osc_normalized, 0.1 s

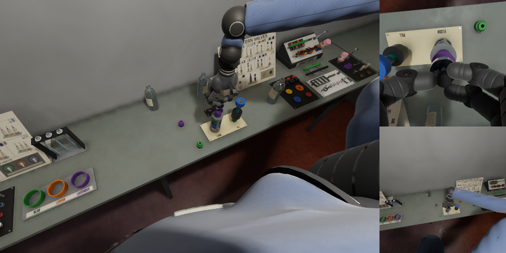R 591 -362 242, 0 0 -100, 7 100 0, 9, tips 0 -18 159, 15 14 160, -15 13 160. Base. Head -21 57. Camera 122 -34 891, 51 -19 -84, -36 -93 0

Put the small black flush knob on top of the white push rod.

[0.000, 0.000, -0.018, 0.000, 0.000, 0.000, 0.92, 0.000, 0.000, 0.000, 0.000, 0.000, 0.000, 0.000, 0.000, 0.000, 0.000, 0.000, 0.000, 0.000, 0.000]
